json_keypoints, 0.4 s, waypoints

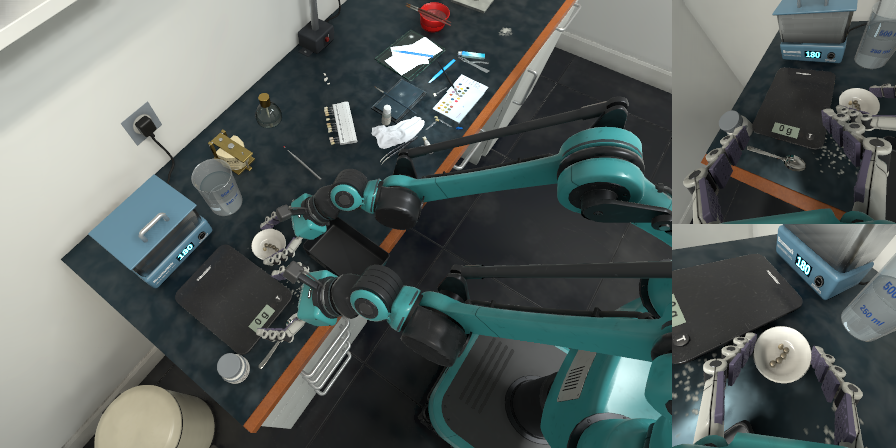R 803 198 33, 51 53 -67, 72 -69 0, 78. L 675 315 123, 68 35 -64, 45 -89 -1, 102. Camera 415 401 887, 30 -34 -89, -80 -60 -4
{"right": {"points": [741.4, 134.1, 113.2, 767.4, 232.3, 32.6, 838.4, 164.2, 32.6]}, "left": {"points": [592.6, 273.3, 200.5, 701.9, 260.3, 123.2, 647.7, 369.1, 123.8]}}

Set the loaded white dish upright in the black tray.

{"right": {"points": [719.6, 116.3, 165.6, 739.8, 215.2, 85.3, 812.8, 155.4, 85.6]}, "left": {"points": [592.5, 273.2, 200.9, 701.8, 260.2, 123.6, 647.6, 369.1, 124.2]}}
